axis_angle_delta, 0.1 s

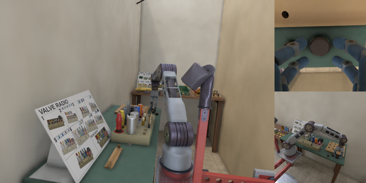R 489 -653 25, 0 0 -100, -1 -100 0, 42, tips 19 -29 146, 18 29 146, -18 29 146, -18 -29 146. Base. Camera 407 879 426, 15 -97 -18, -99 -16 4

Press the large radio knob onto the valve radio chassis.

position: -0.1 0.1 -1.2; gripper: 4.1; thumb: 0.0 0.0 0.0; index: 0.0 0.0 0.0; middle: 0.0 0.0 0.0; ring: 0.0 0.0 0.0
base: 0.0 0.0 0.0
